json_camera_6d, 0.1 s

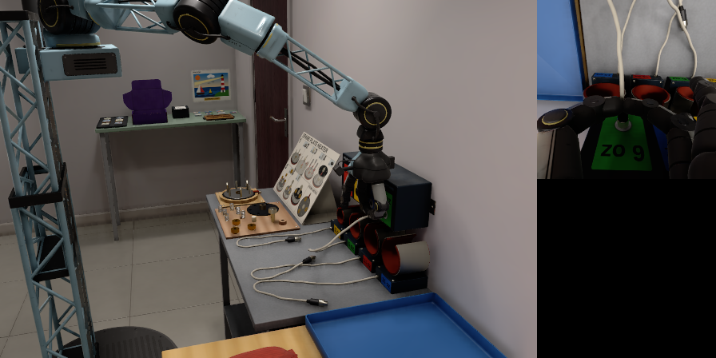R 268 93 1235, 6 94 33, -25 -31 92, 0, tips 0 -16 159, 30 95 176, 0 4 161, -30 94 177. Camera 668, -2 -95 -32
{"arm": {"position": [0.268, 0.093, 1.235], "rotation": [-0.966, 0.136, -0.222, -0.254, -0.308, 0.917], "gripper": 0.000, "thumb": [0.000, -0.016, 0.159], "index": [0.030, 0.095, 0.176], "middle": [0.000, 0.004, 0.161], "ring": [-0.030, 0.094, 0.177]}}

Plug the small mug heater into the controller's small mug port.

{"arm": {"position": [0.268, 0.092, 1.234], "rotation": [-0.966, 0.136, -0.222, -0.254, -0.308, 0.917], "gripper": 0.000, "thumb": [0.000, -0.006, 0.152], "index": [0.030, 0.104, 0.171], "middle": [0.000, -0.010, 0.148], "ring": [-0.030, 0.104, 0.171]}}
